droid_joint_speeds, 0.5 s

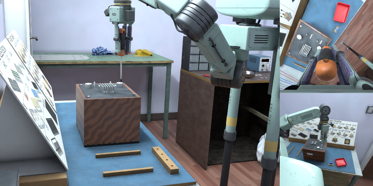R joints -46 121 63 100 53 107 -12, 613 -104 308, -1 0 -100, -82 -57 1, 29. Torso joints 611. Base. Camera 868 1120 441, -25 -94 -24, -97 25 4

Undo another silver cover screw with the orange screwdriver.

[-0.01, 0.00, -0.01, 0.01, 0.00, 0.00, -2.04, 1.00, 0.001, 0.000, 0.000, 0.000]
